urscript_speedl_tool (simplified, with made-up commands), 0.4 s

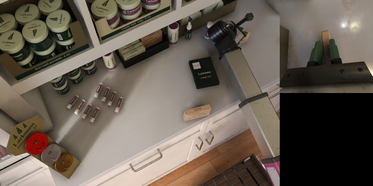R 371 1054 806, 68 61 40, 51 0 -86, 18. Camera 2041, -7 89 45, 100 8 0

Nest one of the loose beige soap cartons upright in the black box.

speedl(in_tool([0.016, -0.003, -0.027, 0.00, 0.00, 0.00]), a=5)
rq_move(216)
